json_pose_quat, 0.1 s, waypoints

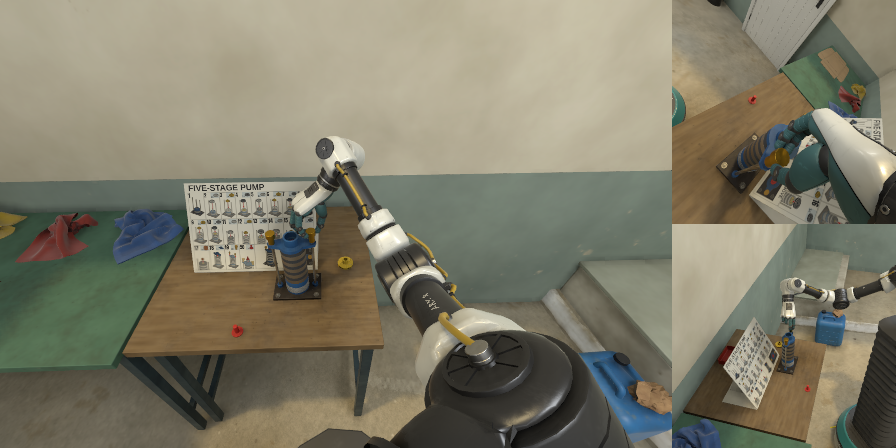R 520 -383 247, 0 0 -100, 38 92 0, 19, tips 15 29 124, 23 63 125, 6 64 125, -10 42 56, -22 42 51. Base. Head -42 41. Camera 56 -62 756, 57 -50 -65, -67 -75 0
{"arm": {"position": [0.520, -0.383, 0.247], "rotation": [0.000, 0.196, 0.981, -0.002], "gripper": 0.019, "thumb": [0.015, 0.029, 0.124], "index": [0.023, 0.063, 0.125], "middle": [0.006, 0.064, 0.125], "ring": [-0.010, 0.042, 0.056], "little": [-0.022, 0.042, 0.051]}, "base": [0.000, 0.000, 0.000], "head": [-0.728, 0.709]}

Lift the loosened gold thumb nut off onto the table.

{"arm": {"position": [0.519, -0.383, 0.251], "rotation": [0.000, 0.183, 0.983, -0.001], "gripper": 0.005, "thumb": [0.016, 0.045, 0.119], "index": [0.023, 0.055, 0.123], "middle": [0.006, 0.057, 0.122], "little": [-0.021, 0.041, 0.052]}, "head": [-0.713, 0.709]}
